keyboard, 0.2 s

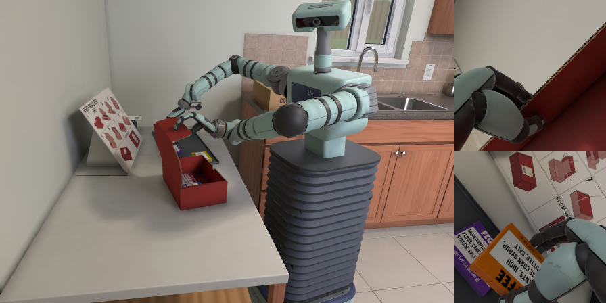R -228 468 1447, 0 100 1, -89 0 -46, 63, tips 13 3 105, 18 77 106, 3 78 105. L -143 319 999, -85 39 -35, 36 92 15, 3, tips 13 -35 102, 17 -51 106, 3 -51 106. Base. Camera 1359, 2 36 93, 100 -5 0

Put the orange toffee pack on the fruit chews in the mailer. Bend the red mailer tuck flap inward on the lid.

R> d16 r6 s45 x15 L> d9 r20 w3 i2 l4 z13 thumb 0 10 1 index 0 -8 0 middle 0 -8 0
